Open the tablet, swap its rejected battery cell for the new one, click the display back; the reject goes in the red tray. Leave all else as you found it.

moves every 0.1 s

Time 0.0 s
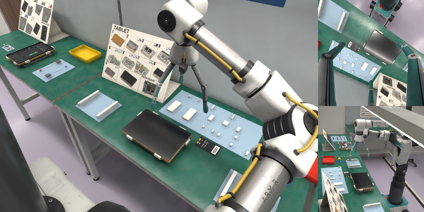C543 R518617387500600500420500559175t500404700i583548700m417548700e570583322

R499499500
R505501497t500506500i495497500m505497500e507499492
R515505493t500512500i490494500m510494500e515495482
R530511486t500511500i490494500m510494500e525488468
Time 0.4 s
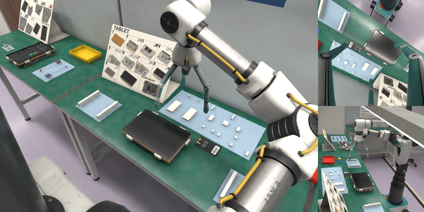C543 R521618386500600500420500560160t500414700i575543700m425543700e571582320

R543517480t500511500i491495500m509495500e532483455
R553521477t500511500i490495500m510495500e534479446
R558523475t500511500i491495500m509495500e532477441
R560523474t500511500i491495500m509495500e528484443
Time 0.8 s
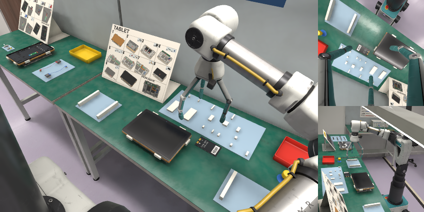C543 R539625379500600500420500559132t500428700i563536700m437536700e582575304

R560523474t500511500i491494500m509494500e526499447
R560523474t500511500i491494500m509494500e523511453
R560523474t500511500i490494500m510494500e521519456
R560523474t500511500i490495500m510495500e518518457
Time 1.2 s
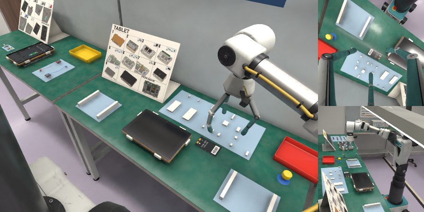C543 R559633370499600500420499559102t500444700i550529700m450529700e590576287

R559523473t500511500i490495500m510495500
R559523474t500512500i490494500m510494500
R559523474t500512500i490494500m510494500
R560524474t500512500i490494500m510494500
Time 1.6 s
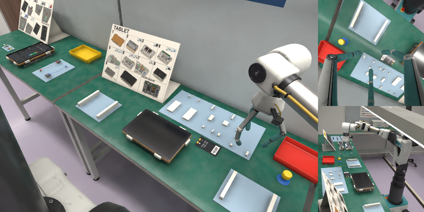C543 R579641362499600500420499559072t500460700i537522700m463522700e595582274

R560524474t500512500i489494500m511494500
R558524475t500511500i489494500m511494500e505514469
R555524476t500506500i495497500m505497500e504513473
R550524478t500503500i495497500m505497500e503512478
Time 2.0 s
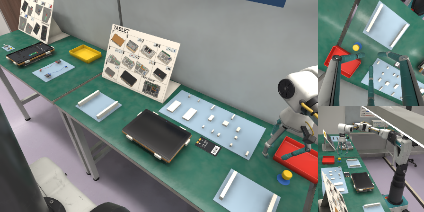C543 R597648355499600500420499559047t500472700i527516700m473516700e597587263

R545525481t500505499i494497499m506497499e502513482
R538524483t500510498i488493497m512493497e501511485
R530523486t500499500i500499500m500499500
R521517490i504502501m496502501
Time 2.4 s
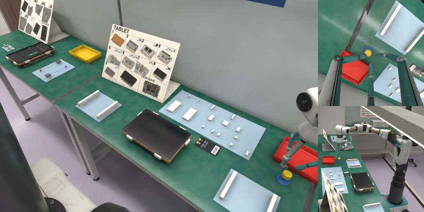C543 R612658349499600500420499559035t500476699i520511699m480511699e597591258

hold
hold
hold
hold
hold
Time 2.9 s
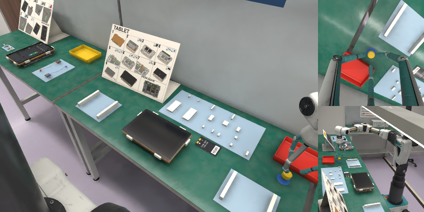C543 R614660348500600500420500559042t500473700i524513699m476513700e598592257

hold
R498498500
R497497500
hold
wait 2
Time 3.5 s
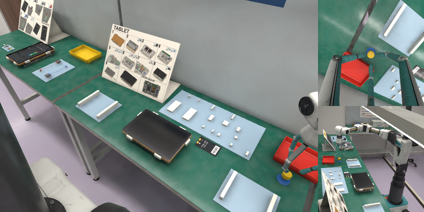C543 R614659348500600500420500559042t500473700i524513699m476513700e598592257

hold
R498509500
R498519500
R499528500
R499530500501500499500
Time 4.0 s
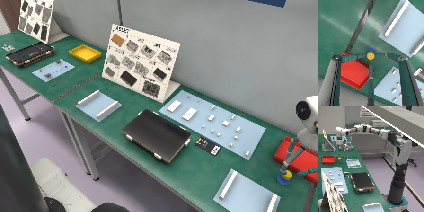C543 R614663348500600500420500559042t500473700i524513699m476513700e598594257

R499528500501500499500
R498525499t500503500i498499500m502499500
R499521500t500509500i493496500m507496500
R499517500t500512500i490494500m510494500
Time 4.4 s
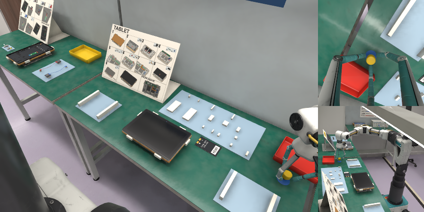C543 R614674348500600500420500559035t500477700i521512700m479512700e598598256

R499511500t500512500i490494500m511494500
Rt500502500i498499500m502499500
Rt500512496i486492495m514492495
R498497500t500527489i468482484m532482484
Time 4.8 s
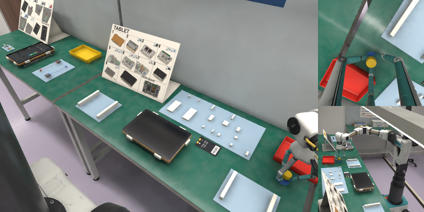C543 R614677348500600501420500559012t500488699i511506699m489506699e598599256

R498486500t500539480i453473470m546473470e500493500
R497474500t500540479i450471466m550471466
R492456502t500537480i450470465
R484445505500500501500t500536481m550471465
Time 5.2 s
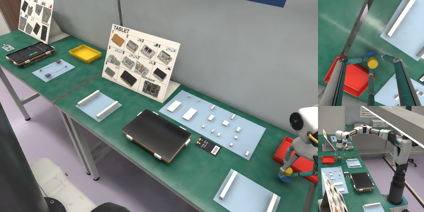C543 R613670348500600501420500560007t500493697i510506698m491506698e598596256

R469446511
R455456517501500502500t500536482e499483513
R443472522
R437485525
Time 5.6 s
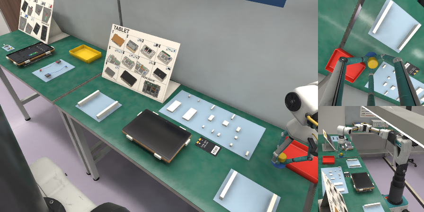C543 R601655353499600502420498560007t500493697i510506698m491506698e597590260

R433494526500501501500
R433498526501501501500i449471465
R432499526501501502500e496498531
R432499526e495497532
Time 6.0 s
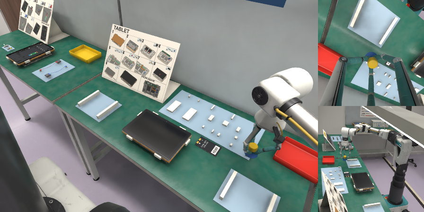C543 R579654361499600502420497560007t500493696i510506698m491506698e596590270

R432499526501500502500e493497536
R433499526t500535482m551472465e491498538
R433498526e489499540
R432498526501500502500e487499542
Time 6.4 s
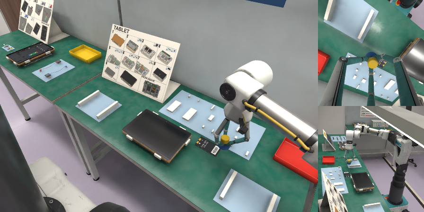C543 R560654369497600503420496560007t500493696i510506698m491506698e593588283

R432499526e484498544
R432499526
R433499526501500501500
R432499526t500535483i448472465
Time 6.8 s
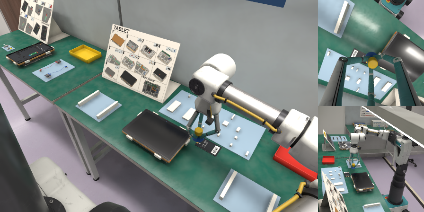C543 R538654378496600503420495560007t500493696i510506698m491506698e587587299

R433499526502501502500
R433499526
R433500525t500534483i448472464m552473464e468498543
R436503524501500501500
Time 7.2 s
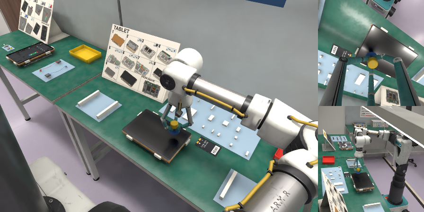C543 R513654387494600505421493561007t500493696i510506698m491506698e577587315

R448508520501500501500
R462513514
R479512508501500501500
hold
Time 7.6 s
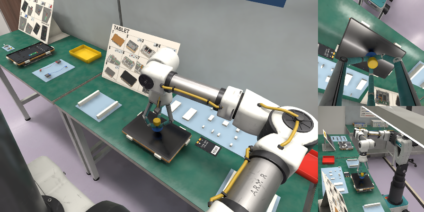C543 R499657393494600505421492561007t500493696i510506698m491506698e568588324

hold
hold
hold
hold
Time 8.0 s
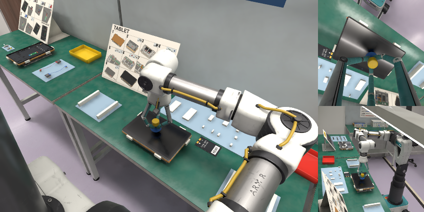C543 R498658393493600506421491561007t500493696i510506698m491506698e568589324

R500503499502500502500
R501507498503500503500t500533484i447473464m553474464
R502511498503500503500
R501513498
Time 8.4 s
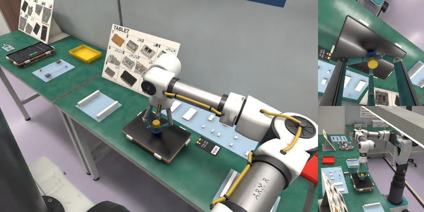C543 R498661393490599509421487560007t500493696i510507698m491506698e570591322

R499512499501500501500
R499510500
R499507500
hold
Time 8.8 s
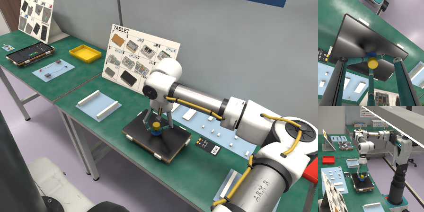C543 R498663393490599509421486560007t500493696i510507698m491506698e571594321

R499501500t500533485m553475465
R499497500
R499494500
R499490500
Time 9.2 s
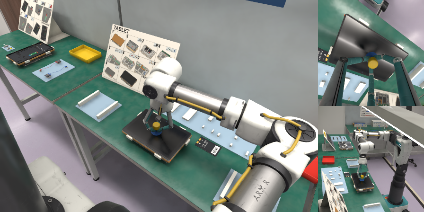C543 R498663393490599509422486560007t500493697i510507698m491507698e571594322

R501482497500500500500t500532485i446473462m553474463
R506473493
R519475482i447474464m553475464e518486479
R533480472e528489465
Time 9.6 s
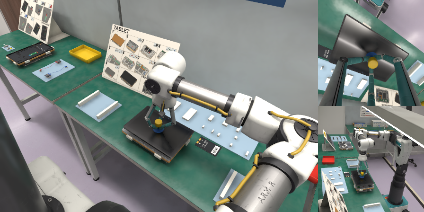C543 R502656390490599509422486560007t500493697i510507698m491507698e573590319

R545487462
R549492458
R550496456
R551498456t500531486
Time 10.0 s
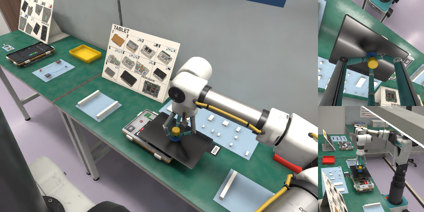C543 R519654376489599509422486560007t500493697i510507698m491507698e585589303

R551499457e528502439
R550499457e524502438
R550499457e520503437
R550498457e517503434
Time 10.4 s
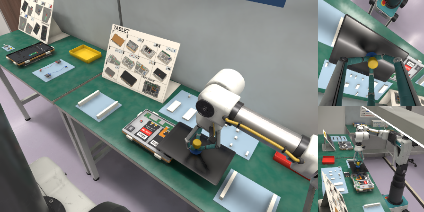C543 R536654362489599509422486560007t500493697i510507698m491507698e594590282

R551498456e513503433
R551498456e509503433
R551499456e505504434
R550499457t500530486i446474463m553475463e501503437
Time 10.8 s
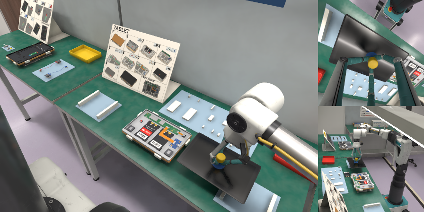C543 R554654348489599509422486560007t500493697i510507698m491507698e597591260

R550500457
R549502457
R545513461
R538524467
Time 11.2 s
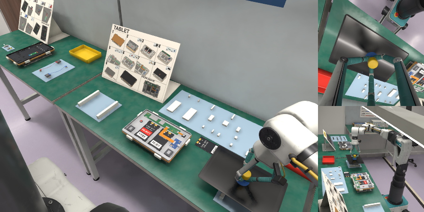C543 R570657334489599509422486560007t500493697i510507698m491507698e596593240

R526531478t500529487
R514530487
R505520494
hold
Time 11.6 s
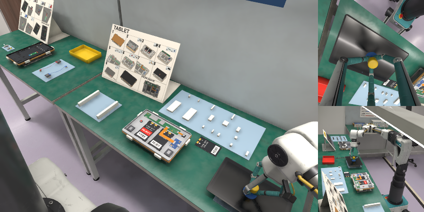C543 R576666330489599509422486560007t500493697i510507698m491507698e595596233

hold
R498499500
hold
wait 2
R499504500500500499500t500528488m554475463
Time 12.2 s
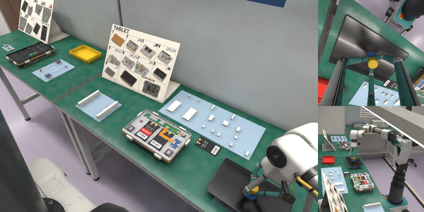C543 R576667330489599509422486560007t500493697i510507698m491507698e595597233

R499509500499500499500
R499513500
R498511501498500498500
R496505502495500493500
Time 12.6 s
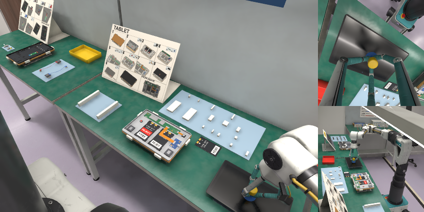C543 R576670330491599507421489561007t500493697i510507698m491507698e595598234

R493502504490500488500e507498530
R491500505487500484500
R491500506486500482500
R491499506487500482500
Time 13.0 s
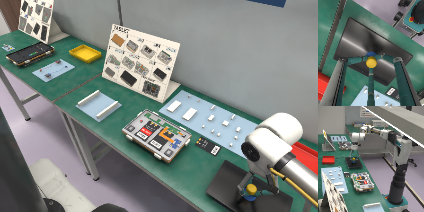C543 R575669331508600495421509561008t500490699i510506697m491506697e597597245

R492499505488500484500
R494500503491500489500
R496500501
Ri447477465m552477465
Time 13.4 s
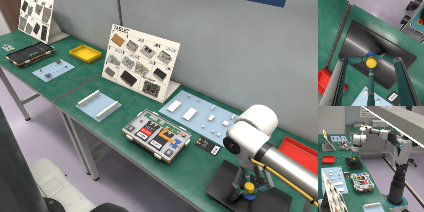C543 R574669331519597487423523559008t500490699i509506697m492505697e598596257

hold
hold
R499497499
R498492499
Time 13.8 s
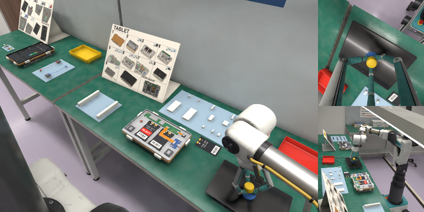C543 R574668331519597486423524559008t500491699i509506697m491506697e598596258

R497482500
R493472504500500500500
R482464512502500502500t500531486i447475464
R471462522503500503500
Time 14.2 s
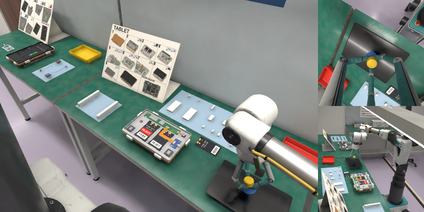C543 R573661332519597486423523559007t500491698i509507697m491506697e598593260

R459470531503500505500e496485535
R450481537503500505500e494488544
R445492541504500506500e492493547
R443497542504500506500
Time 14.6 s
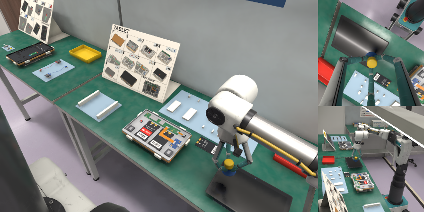C543 R555654346513599491422516560007t500491698i509507697m491506697e596588274

R444498542504500506500
R444498542504500505500
R444498542504500505500
R443499542505500505500t500532485i448474463m553477464
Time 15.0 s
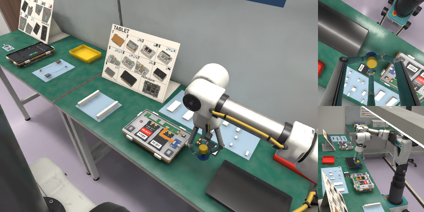C543 R537654360507600495421509561008t500491698i509507697m491506697e590588291

R444499542505500506500e479501544
R443499542505500506500e476501544
R444499542504500505500
R444499542504500505500
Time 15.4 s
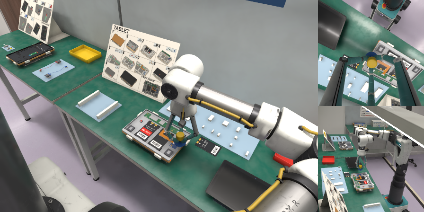C543 R518654374501600499421501561008t500491698i509507697m492506697e582589307

R444499542504500505500
R444499542505500506500
R444501541505500506500
R447505539505500506500
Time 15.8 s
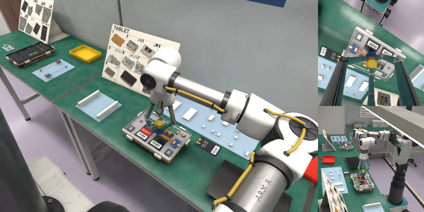C543 R499654388495600503421494561008t500491698i509507697m492506697e571591322

R458511531504500504500
R470516521504500503500e484511515
R484513511
hold
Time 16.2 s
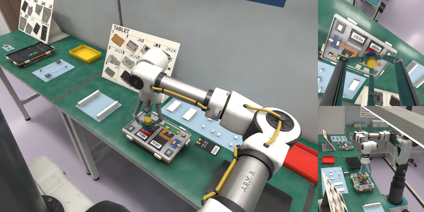C543 R489659396491599507421489561008t500491698i509507697m492506697e563594329

R497502501501500501500i448473464m553477465
hold
hold
R499499500
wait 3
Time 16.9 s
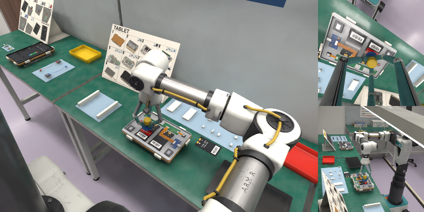C543 R489659396490599507421488561008t500491698i509507697m492506697e563594329

R500500499
hold
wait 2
R498499500
hold
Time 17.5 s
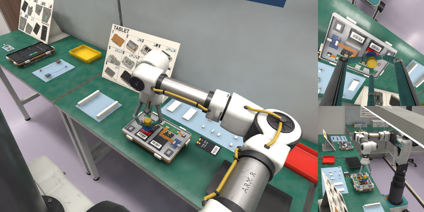C543 R489659396490599507421488561008t500491698i509507697m492506697e564595328

R498501500499500499500
R497505500497500496500t500533484i448472464m553478465
R496509501496500495500
R495513501496500496500
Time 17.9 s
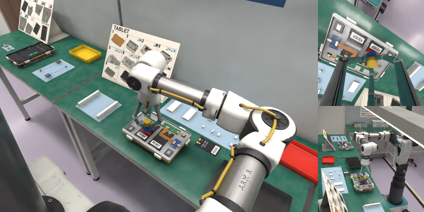C543 R489661396494600504421493561007t500492698i509507698m492506697e561594330

R496513501497500497500
R498513500
R499509500500500499500
R498506499
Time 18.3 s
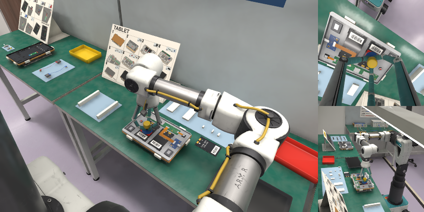C543 R489664396496600502421495561007t500492698i509507697m492506697e559596332

R499503499
R499499500
R500491500500499500500
R503480499500498500500
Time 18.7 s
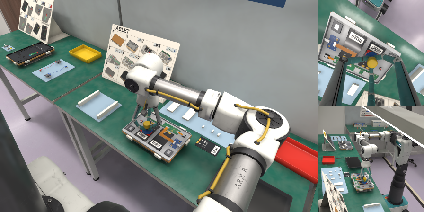C543 R489664396496600503421495561007t500492698i509507698m492507697e559596332

R514471496500495500500
R531470493500490499500
R548476490500485499500
R560485488500482499500e535494467
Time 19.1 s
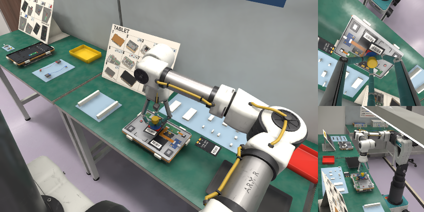C543 R497656394496600503415495553007t500492698i509507698m492507697e565592327

R566492486499481500500e536498464
R568496486499481500500e535500461
R568498486499481499500
R568498486500481499500
